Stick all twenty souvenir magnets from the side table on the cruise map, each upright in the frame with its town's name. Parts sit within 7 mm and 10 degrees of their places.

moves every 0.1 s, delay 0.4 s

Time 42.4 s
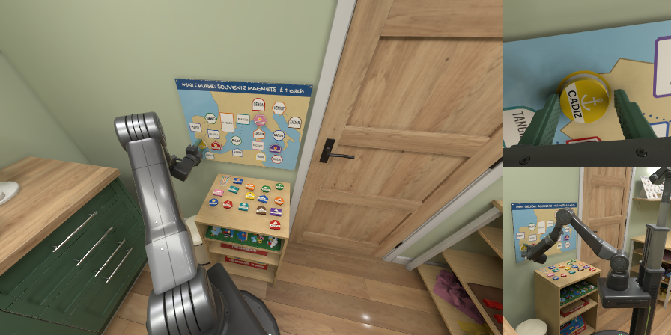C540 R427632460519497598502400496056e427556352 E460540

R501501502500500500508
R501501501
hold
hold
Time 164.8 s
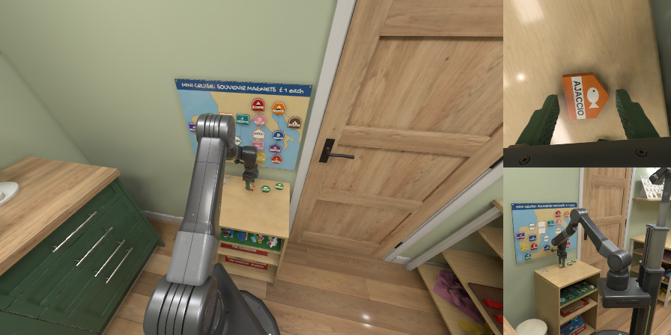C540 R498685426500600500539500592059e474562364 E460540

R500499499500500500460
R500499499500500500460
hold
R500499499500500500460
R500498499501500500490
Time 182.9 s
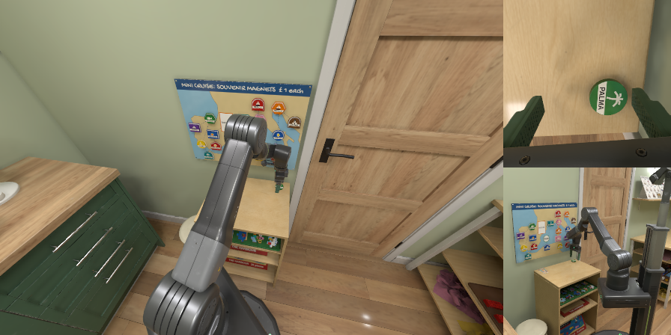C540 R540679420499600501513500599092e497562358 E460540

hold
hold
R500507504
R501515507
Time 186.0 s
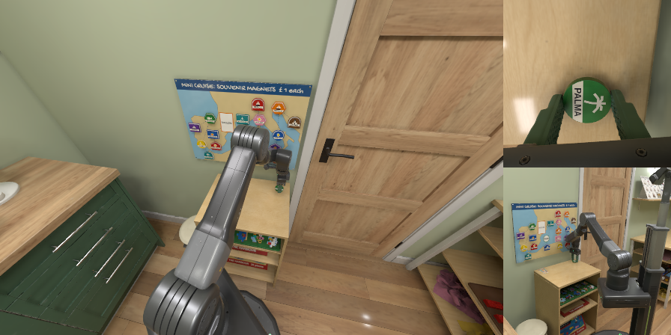C540 R541684421501600505513495599049e498564358 E460540

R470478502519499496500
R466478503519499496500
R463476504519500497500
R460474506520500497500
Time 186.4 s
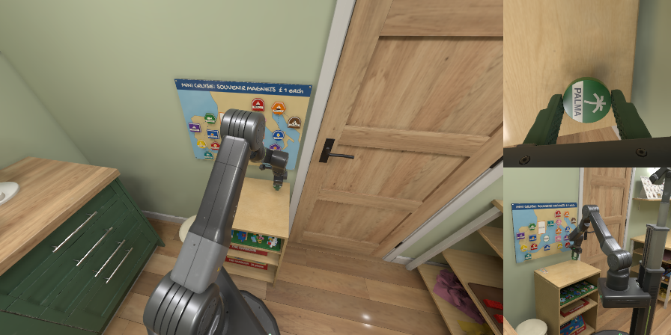C540 R534674420508595530513470594049e491549350 E460540

R460471508520500497500
R459469510519500498500
R458465513519500498500
R458463516520500497500
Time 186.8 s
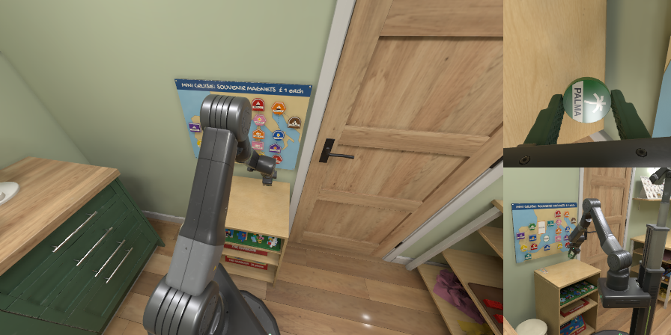C540 R520665422513583555510444582049e481539344 E460540

R460462518520500497500
R463462519519500497500
R466463519519499497500
R469463520520499497500
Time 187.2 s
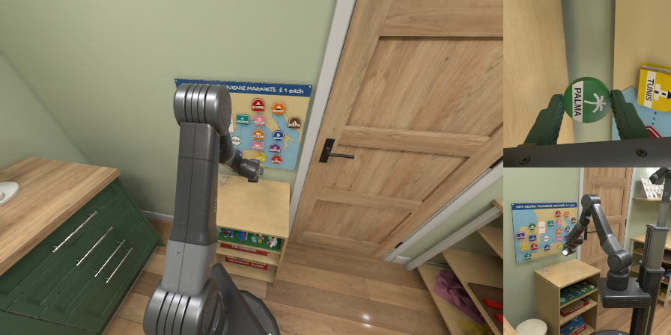C540 R500649428516560578507420560049e470534339 E460540

R473465521520499497500
R477468521520499497500
R482473520520499497500
R487478519519499496500
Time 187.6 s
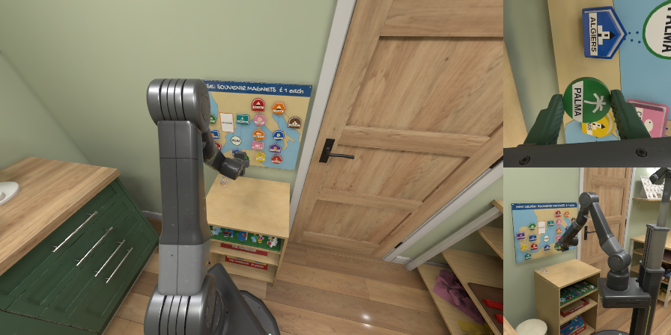C540 R487635436518538591503408538049e461532338 E460540

R495487518516500497500
R500494515512501498510
R502498508507501498507
R501499502
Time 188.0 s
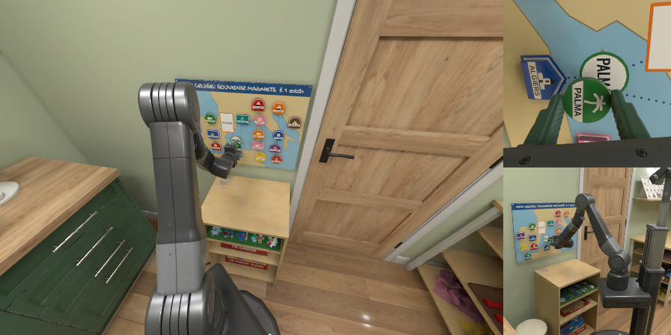C540 R478622446518507598498400507049e456537343 E460540

hold
hold
hold
hold
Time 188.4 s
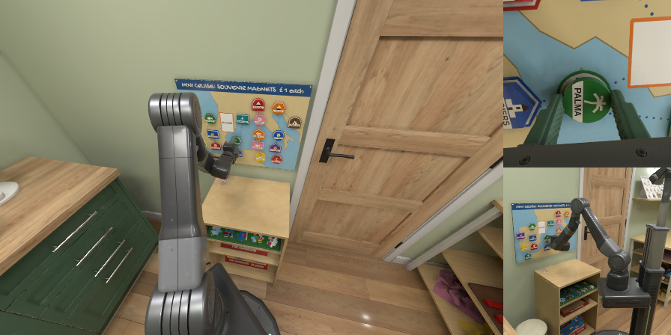C540 R478621450519495598495400496049e456542348 E460540

hold
R500499500497500501500
R500498501494500502500
R501498501
R501499501498500500500
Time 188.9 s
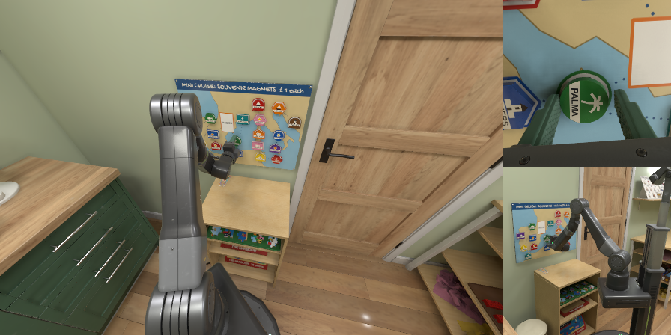C540 R478621451519496598495400496056e456542349 E460540

R500501502
R500500502500500500508
hold
hold
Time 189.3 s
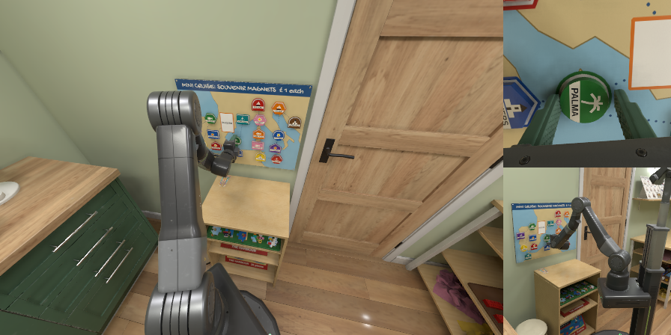C540 R478621452519501598497400502056e456540347 E460540

hold
hold
hold
hold
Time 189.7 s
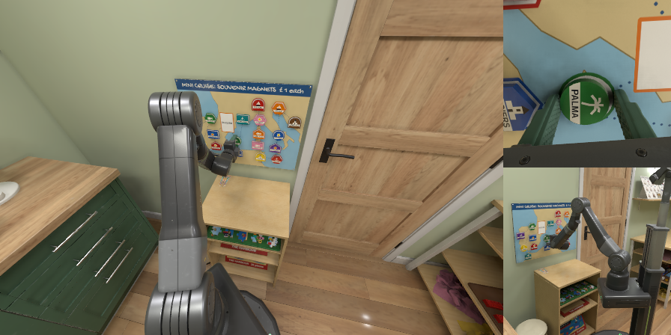C540 R478621452519501598497400502059e456541347 E460540

hold
R498499490496499501500
R497501481490499503500
R503513476486499505500
R510529476483499505540
R515542477481499505500
R516547477480499506500
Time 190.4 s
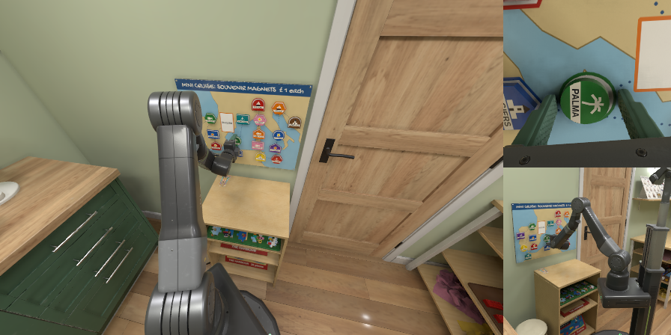C540 R478622449518508598499400509064e457537343 E460540

R516550478480499506500
R515549480481499505500
R514546481481499505500
R513543482481499505500
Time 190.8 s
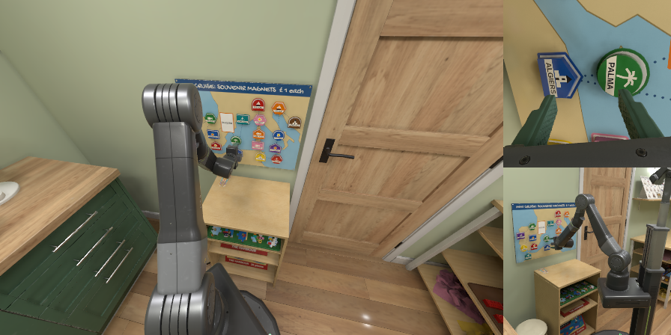C540 R482635441515532594505405531067e461536342 E460540

R513536484481499505500
R511530486481500504500
R505520491484500504500
R498512496487499504500
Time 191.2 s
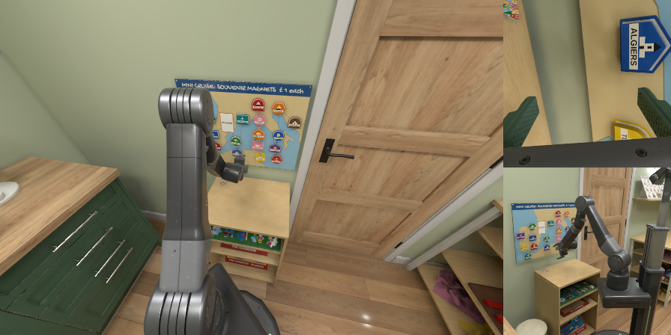C540 R489658432510561579512421560104e466540346 E460540

R496509497488499503500
R487508500486500502500
R474507503483501502500
R461507507481501502500
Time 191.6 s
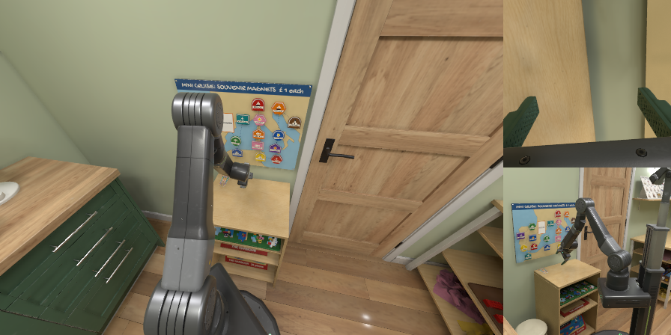C540 R492668428506577564516436576104e469542349 E460540

R453508510480501502500
R450510512480501501500
R451510514480501501500
R457512514482501502500
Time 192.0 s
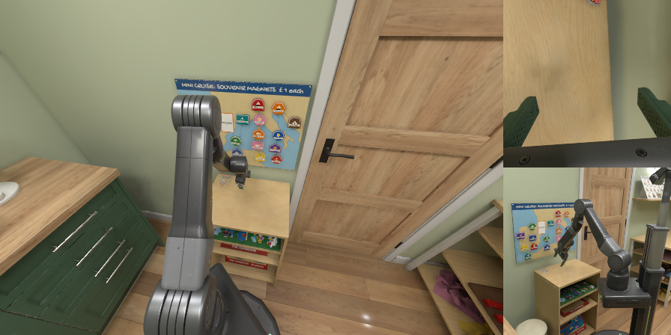C540 R482672430502591541518459589104e464545352 E460540

R466514513484501502500
R480511507489501501500
R492504502
hold
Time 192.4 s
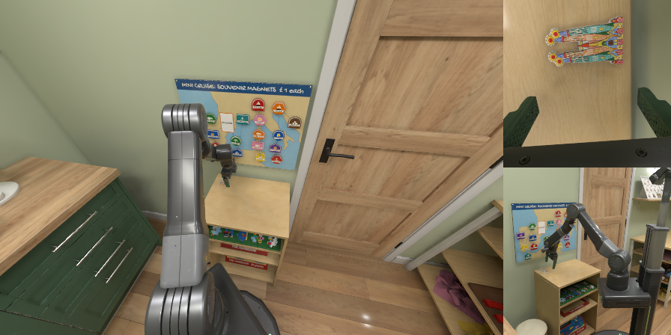C540 R462677436501599513521487597104e453556360 E460540

hold
R500499499
hold
R500502500
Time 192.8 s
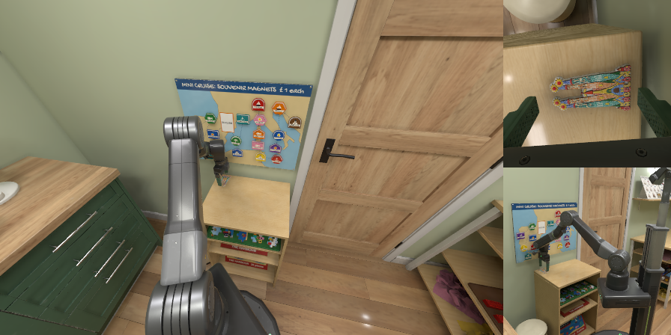C540 R456680438501600503522497598104e450563364 E460540

R501510502
R501515503
R500513501
R500507499500500500500
R500503497498500500500
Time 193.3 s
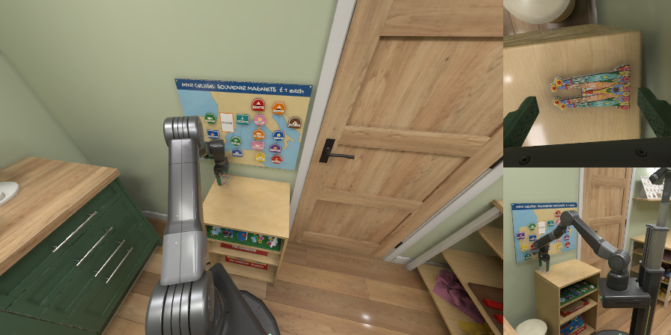C540 R457682439501600504522496598104e450564365 E460540

R500500497497500501500
hold
hold
R499499499500500500460
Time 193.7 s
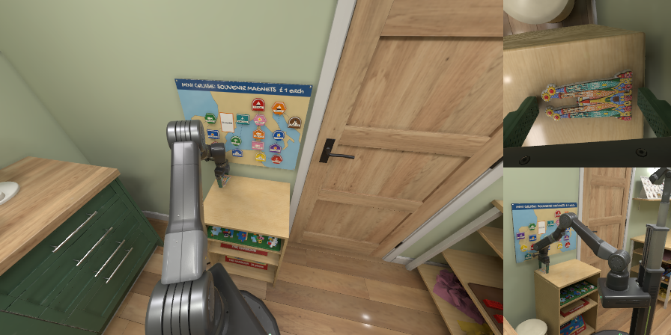C540 R457686439501600503522497598104e450567367 E460540

R499499499500500500460
R499499499500500500460
hold
hold
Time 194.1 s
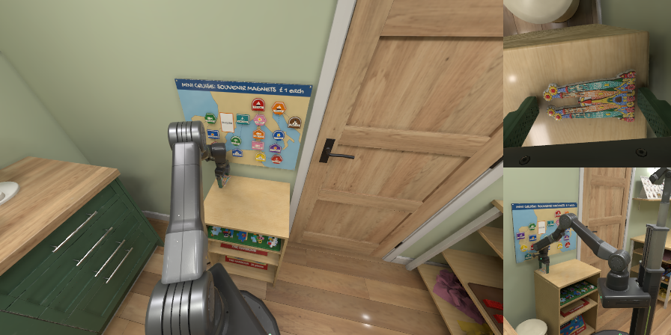C540 R457686439500600500522500598104e450568367 E460540

R500499498500500500490
R500499498500500500490
R500499499500500500490
hold
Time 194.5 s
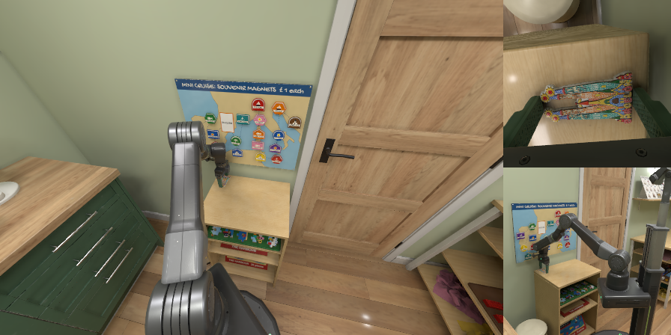C540 R456686438500600500522500598094e450568367 E460540

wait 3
R500490495501503503500
R498481491502507506500
R492476489504511510500
R483476490504513512500
R476474491504514513500
R472473491504514513500
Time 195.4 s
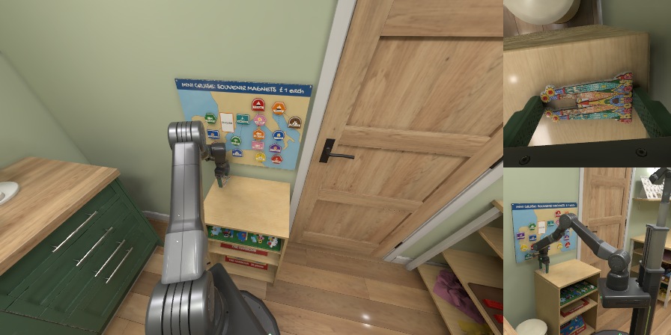C540 R457684437497600501525500597094e452564365 E460540

R468471492504514513500
R465469493504514513500
R462467494504514513500
R461465494504514514500
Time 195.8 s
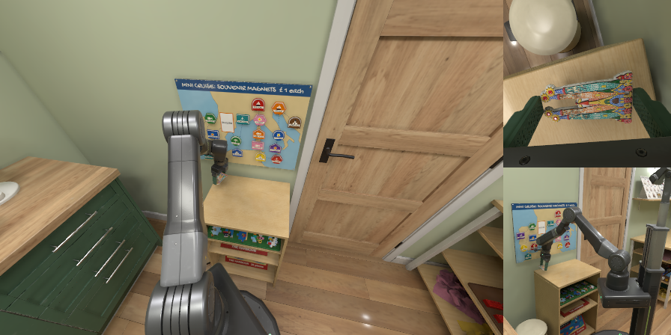C540 R447672433479597511546500589094e452553358 E460540

R460463494504514514500
R460461494504514513500
R459459495504514513500
R459458495504514513500
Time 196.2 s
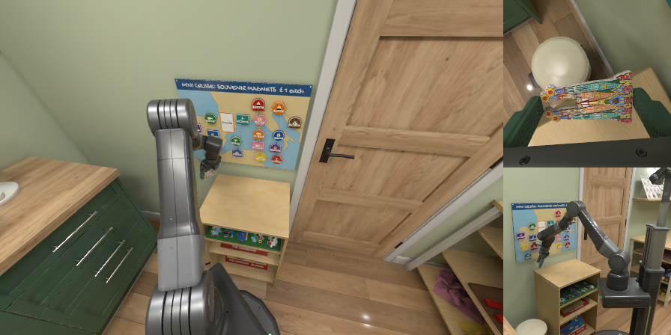C540 R431659431464590522563506578094e450543348 E460540

R459457495505514513500
R459457494505514513500
R460457494504514513500
R461457495504514514500
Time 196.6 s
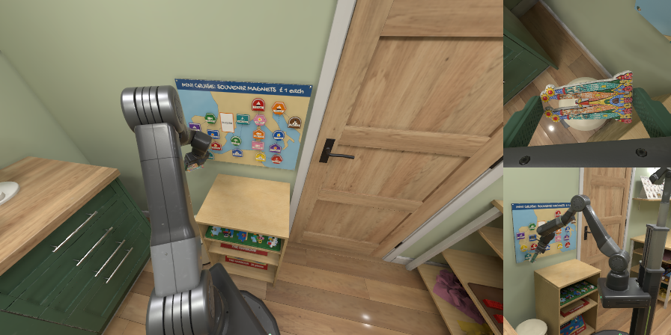C540 R414642429454581536576515563094e446533336 E460540

R462458495504514514500
R464460494504514513500
R470466494504514513500
R477473494505514513500
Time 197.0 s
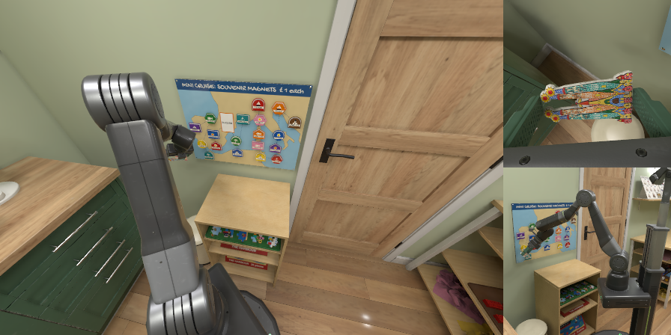C540 R396624427448568552584528547094e443526324 E460540

R487482495505514514500
R495488495504513515500
R502490497504513515500
R507487500504513514500
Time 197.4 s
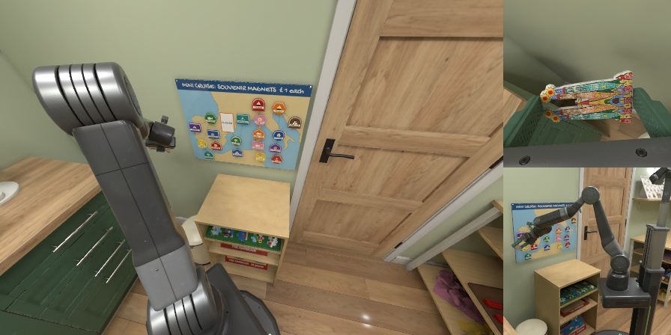C540 R384609426449555566585542531094e439522315 E460540

R513483504504513513500
R519479509504514514500
R529478515504514514500
R538479519504513514500
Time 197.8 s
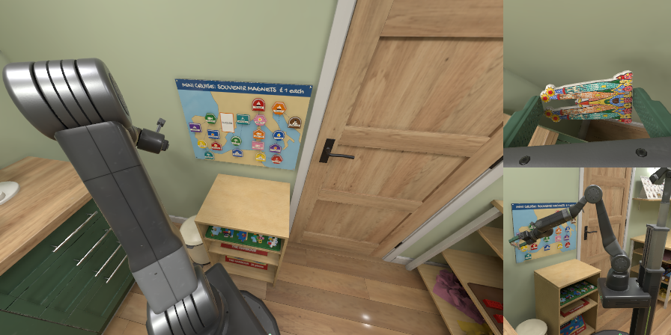C540 R383605425452542577580556519094e439521311 E460540

R547482521504513514500
R552486522504513515500
R555490520505513515500
R556493518505513514500
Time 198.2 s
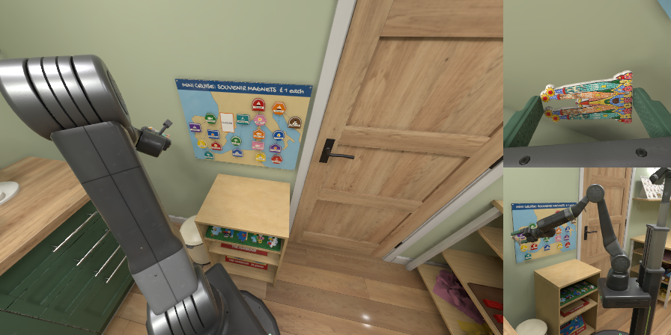C540 R393597430462528588570571507094e441520311 E460540

R557496515504513514500
R558499513504513515500
R559501511504514515500
R559502509504514515500
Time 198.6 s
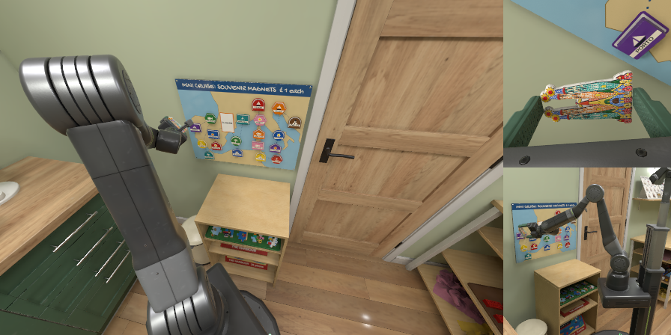C540 R418591440476514596551586500094e445521315 E460540

R559504507504513514500
R557506506505513514500
R552507506505513514500
R544507508504513514500
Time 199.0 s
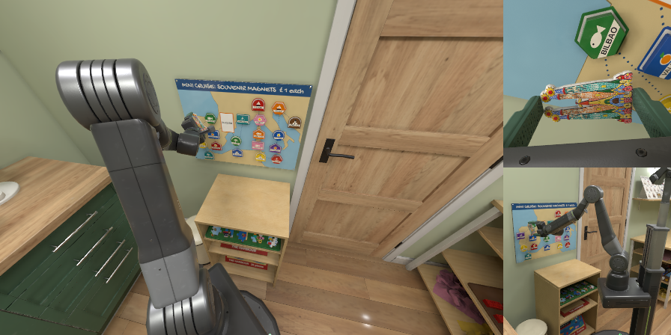C540 R439591445491507599533594497094e450523320 E460540

R527503511504511512500
R511501513503508510510
R501499508502504505507
hold
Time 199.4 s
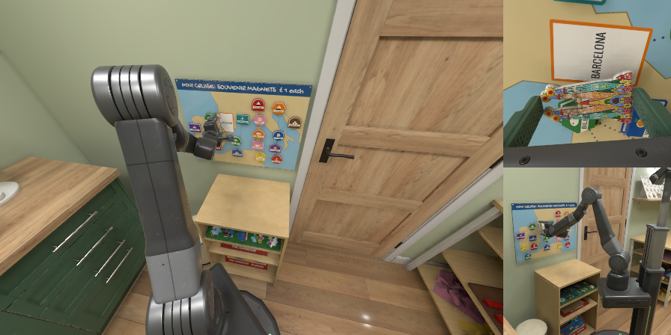C540 R463595448509500600512599499094e454526327 E460540

R500498498500500500500
hold
hold
hold
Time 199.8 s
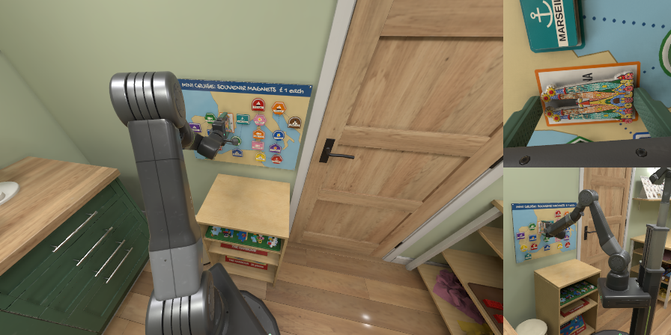C540 R468596453519498598500600502104e454528331 E460540

hold
hold
R500499499499500500500
R500499500
